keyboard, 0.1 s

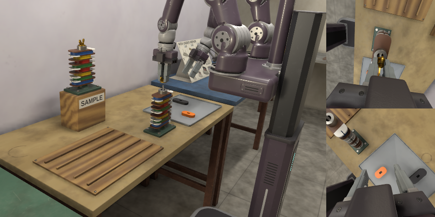R 151 342 1428, -45 87 -20, -40 1 92, 65. L 24 323 1220, 0 100 0, -85 0 53, 17. Base. Camera 1347, 2 35 94, 100 -7 0

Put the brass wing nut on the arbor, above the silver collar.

L> f4 x17
